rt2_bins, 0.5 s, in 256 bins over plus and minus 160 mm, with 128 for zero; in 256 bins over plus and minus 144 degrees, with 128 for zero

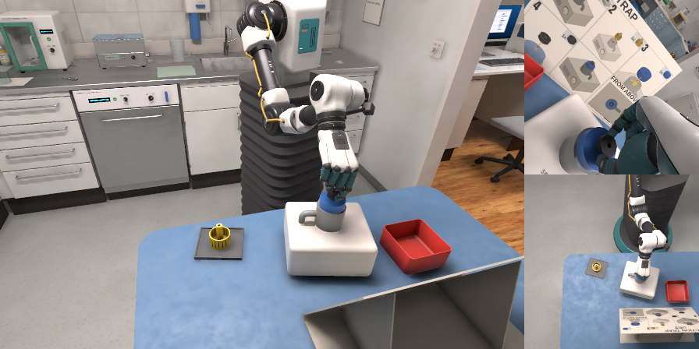R 576 -329 194, -4 -13 -99, 95 -30 0, 13, tips 16 27 124, 15 66 125, 6 44 63, -10 42 57, -22 41 51. Base. Camera 969 -798 623, -69 47 -55, 55 83 2

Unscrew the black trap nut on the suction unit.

0 126 129 128 113 131 182 255 128 128 128 128 128 128 128 128 128 128 129 127 128 128 128 128 128 128
